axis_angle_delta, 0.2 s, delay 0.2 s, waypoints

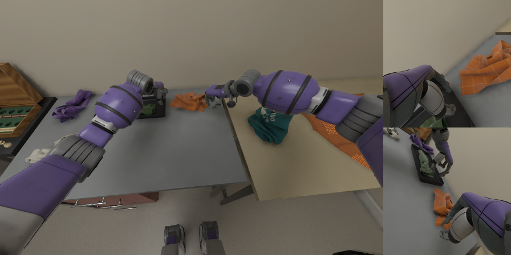R 581 -141 893, 14 0 -99, 70 71 9, 7, tips 15 31 124, 15 62 125, 6 44 75, -10 40 66. L 658 106 878, 7 -1 -100, -99 15 -7, 28, tips 15 -25 124, 23 -69 125, 6 -69 125, -10 -40 67. Base. Head -5 55. Camera 142 -6 1342, 57 -5 -82, -9 -100 0

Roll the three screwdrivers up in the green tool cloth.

right position: -0.1 -0.1 0.0; rotation: -0.18 -0.52 0.83 0.8; gripper: 0.6; thumb: -0.1 0.0 0.0; index: 0.0 0.0 0.0; middle: 0.0 0.0 0.0; ring: 0.0 0.0 -0.1
left position: 1.3 -2.1 -1.5; rotation: 0.00 0.17 0.98 8.5; gripper: 2.0; thumb: 0.0 -0.4 -0.1; index: 0.0 0.1 0.0; middle: 0.0 0.2 0.0; ring: 0.0 0.0 -0.2
base: 0.0 0.0 0.0
